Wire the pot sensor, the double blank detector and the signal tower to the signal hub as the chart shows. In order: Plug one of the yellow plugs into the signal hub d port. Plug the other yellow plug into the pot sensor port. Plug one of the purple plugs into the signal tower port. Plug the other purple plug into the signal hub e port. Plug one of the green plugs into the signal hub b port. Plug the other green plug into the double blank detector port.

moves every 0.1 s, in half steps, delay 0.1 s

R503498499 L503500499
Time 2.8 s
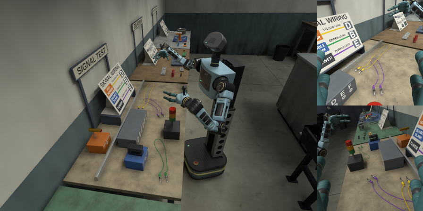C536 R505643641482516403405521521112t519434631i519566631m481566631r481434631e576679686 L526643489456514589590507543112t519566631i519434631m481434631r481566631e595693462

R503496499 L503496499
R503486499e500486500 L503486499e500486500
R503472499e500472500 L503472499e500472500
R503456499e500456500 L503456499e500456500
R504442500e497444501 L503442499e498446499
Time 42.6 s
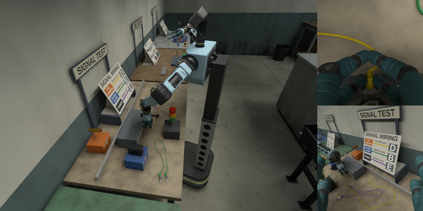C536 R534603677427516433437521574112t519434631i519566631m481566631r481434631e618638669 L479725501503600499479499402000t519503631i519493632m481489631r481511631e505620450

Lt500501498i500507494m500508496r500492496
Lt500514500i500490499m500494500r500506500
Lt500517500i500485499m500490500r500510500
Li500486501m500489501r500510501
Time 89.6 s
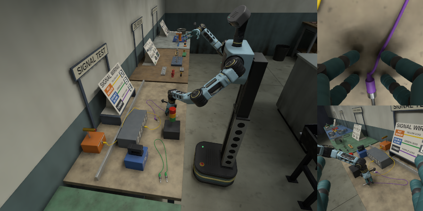C536 R574603665443516420423521560112t519434631i519566631m481566631r481434631e657638674 L522734550489599505543500590026t518521631i519479631m481477631r481523631e566651486

Lr500500501
hold
Lm500501500
L506496494501496503500t500507500i500493500m500493500r500508500
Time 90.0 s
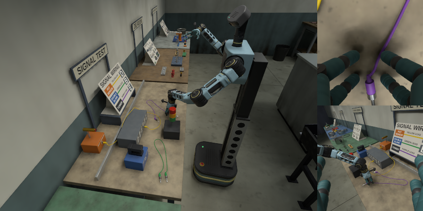C536 R574603665443516420423521560112t519434631i519566631m481566631r481434631e657638674 L522734550489599505543500590026t518521631i519479631m481477632r481523632e566651486

L515486490502490505500m500492499r500509499
L526478482504482509500t500506500m500492499r500510499
L535470478505476512500m500498499r500503499
L538482478506476510500m500501500r500499500
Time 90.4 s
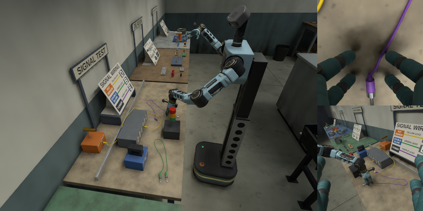C536 R573603665443516420423521560112t519434631i519566631m481566631r481434631e657638674 L523732549487599505540500592039t518528631i519473631m481471631r481530631e567651483

L532504484503484506500r500497500
L522522489
L510526494
L505520496
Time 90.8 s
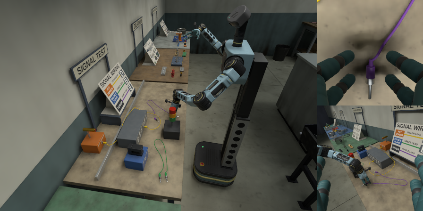C536 R574603664443516420423521560112t519434631i519566631m481566631r481434631e657638674 L528732546482598506530500595040t518528631i519472631m481471631r481529631e570652478

hold
hold
hold
hold
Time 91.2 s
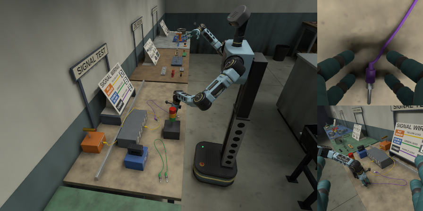C536 R574603665443516420423521560112t519434631i519566631m481566631r481434631e657638674 L529734546482598506530500596040t518528631i519472631m481471631r481529631e570653478

hold
hold
hold
Lt500498500i500503500m500502500r500497500
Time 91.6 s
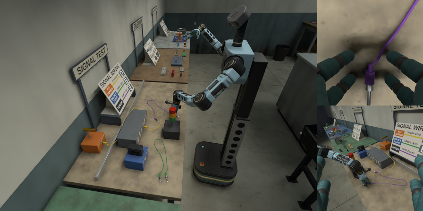C536 R574603665443516420423521560112t519434631i519566631m481566631r481434631e657638674 L529734546482598506530500596040t518528631i519472631m481472631r481529631e570653478

Lt500495500i500505500m500505500r500495500
Li500505500
Lt500495500i500505500m500505500r500495500
Lt500495500i500505500m500505500r500495500
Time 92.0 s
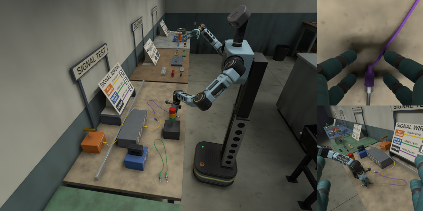C536 R574603665443516420423521560112t519434631i519566631m481566631r481434631e657638674 L529734546482598506530500596032t518524631i519476631m481473631r481526631e570653478

Lt500495500i500505500m500505500r500495500
Lt500495500i500505500m500505500r500495500
Lt500495500i500505500m500505500r500495500
Lt500495500i500505500m500505500r500495500
